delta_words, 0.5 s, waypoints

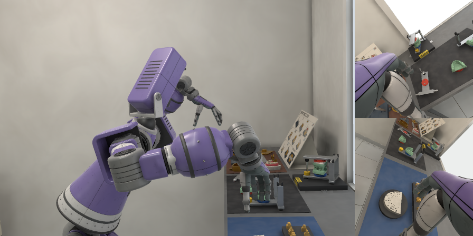R 185 376 1040, 0 100 0, 47 0 88, 85, tips 15 -3 125, 21 97 125, 4 97 125, -13 97 121. L 126 266 1840, 0 100 0, -99 0 11, 96, tips 15 12 123, 21 -106 124, 4 -106 125, -13 -107 122. Base. Camera 558, -1 12 99, 100 6 0

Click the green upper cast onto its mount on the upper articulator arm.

R right 0t500500500i500501500m500500500r500500500 L right 8 down 11 near 9 ccw 4t500496501i500505501m500505500r500505500 B500500500
